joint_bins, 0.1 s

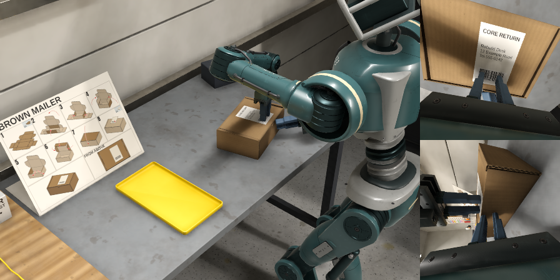R joints -6 43 -49 125 -37 -19 133, 359 -50 63, 74 63 -23, 4 -38 -92, 14. L joints 97 6 -114 93 96 -66 98, 408 -29 90, 1 0 -100, 24 -97 0, 26. Torso joints 411. Base. Camera -483 1277 1120, 54 -61 -59, -76 -65 -1

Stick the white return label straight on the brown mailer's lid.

127 128 129 129 127 128 128 33 132 130 131 131 131 124 128 60 128 128 128 128
